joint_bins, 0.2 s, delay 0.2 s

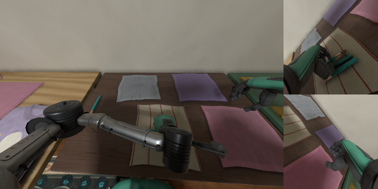R joints -32 73 61 130 84 -70 6, 446 -369 902, 0 -1 -100, 94 35 0, 35, tips 15 22 124, 21 72 125, 4 72 125, -12 73 122, -28 75 109. L joints 77 12 -88 125 26 -110 92, 369 -94 786, 1 6 -100, -99 11 0, 2, tips 18 -34 106, 19 -57 108, 7 -45 65, -10 -42 58, -22 -41 53. Torso joints 153. Base. Head 3 32. Camera 210 -20 1194, 68 6 -73, 5 -100 -3

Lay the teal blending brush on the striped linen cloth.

128 128 128 128 128 128 128 95 128 128 128 128 128 128 128 128 128 128 128 128 128 128 128 128 128 128 128 128 128 128 0 128 128 128 128 128 128 128 128 128 128 128 128 128 128 128 128 128 128 128 128 128
